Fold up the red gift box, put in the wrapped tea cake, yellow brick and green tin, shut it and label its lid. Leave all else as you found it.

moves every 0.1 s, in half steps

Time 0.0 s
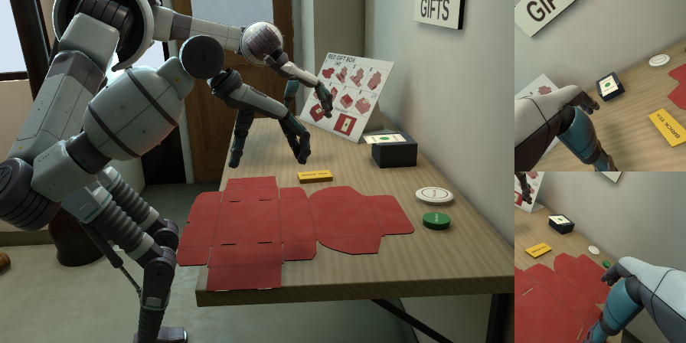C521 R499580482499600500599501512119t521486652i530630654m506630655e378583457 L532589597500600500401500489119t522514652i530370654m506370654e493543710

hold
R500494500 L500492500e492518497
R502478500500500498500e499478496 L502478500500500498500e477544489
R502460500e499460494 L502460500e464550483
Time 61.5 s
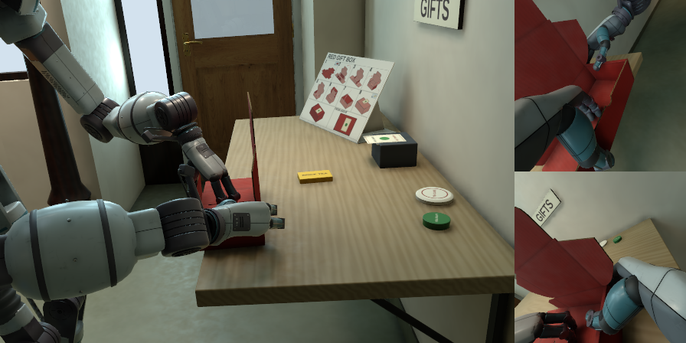C521 R485609472491541591599514503053t528531652i529602654m506606654e359574383 L461621511494600505421492561079t521492653i531393654m506392654e372585611

Rt492513498i500485499m500490499
Rt492511498i499486499m500490499 Lt500499500i499499500
Rt487513498i499487499 Li499504500m501500499
L502510500i499505500
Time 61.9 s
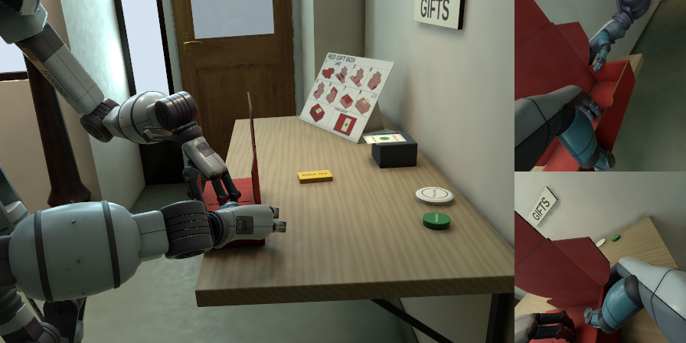C521 R486612471490541591599516503051t536530652i530599655m506603654e360574384 L462621511495600504421494561083t522493653i530390655m505390657e372585612

R494516497t487507499i500491499m500494499 L500516500m501500498
R496498497t486502500i500495499m500496499 L500530500m501501498
R498480498t487499501i500496500m500496500 L498542500t499497499m501502498
R501466496t490498501i500498500m500497500 L496552501
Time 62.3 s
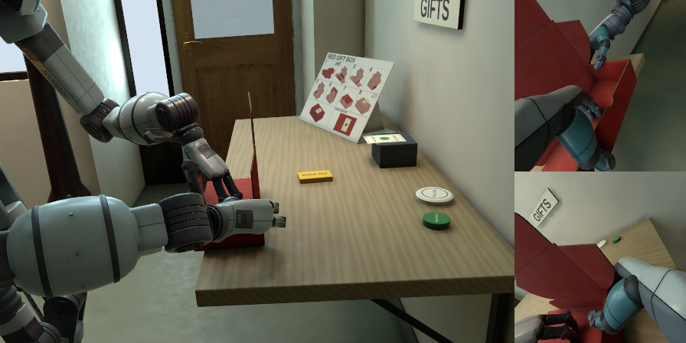C521 R486607471491541591599516503051t524529653i530598655m506602655e360573382 L463622511496600503421495560081t522495653i530394654m506392654e371585611

R502470498t496496500i500499500m500498500 L494556503t499495500
R502488498t498491501i500498500m500494500 L493556505
Rt499489500i500502500m500497500 Lt499494501i500497501
Rt499488500i500505500m501501500 Lt498494501m501500501
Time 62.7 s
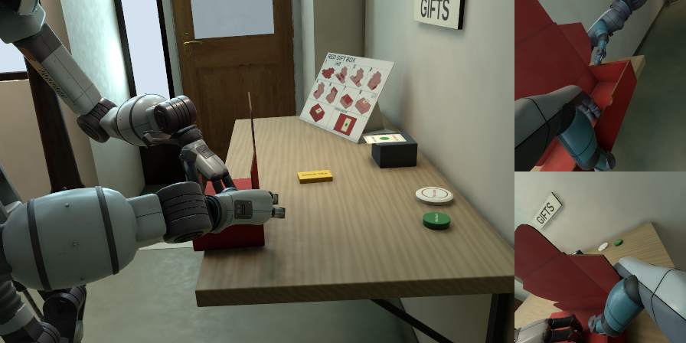C521 R486603471491541591599515503062t521519653i530600655m505602655e360572381 L462622511498600500420499560080t522494653i529394654m506392653e369585612

Ri500506500 Lt498493500i500496500
Ri500503500 Lt498493500i501496500
R506508489m500500499 Li501496501
R513508451 Li501496501m500500502
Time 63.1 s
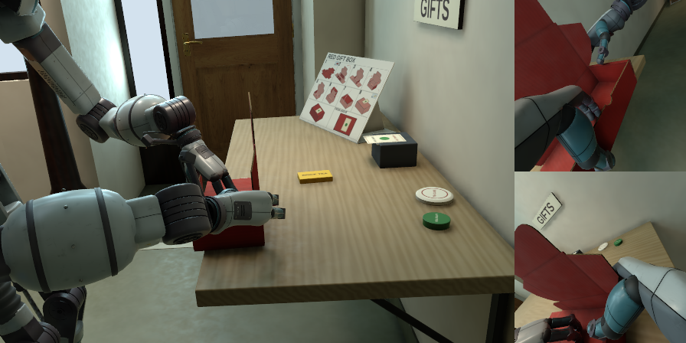C521 R486604470490541591599515503071t521513653i530604655m506604654e360572381 L462622511499600500420499560080t522493653i530394654m506392653e369586612

R522506412498500500500t500504500i500498500 Lt498493500m500500502
R533496396489500494500i500495500 Li501495501
R539486407479498489500t500505500i500495500 Lt497493500
R549476426470496486500t500504500i500495500 Lm500500502
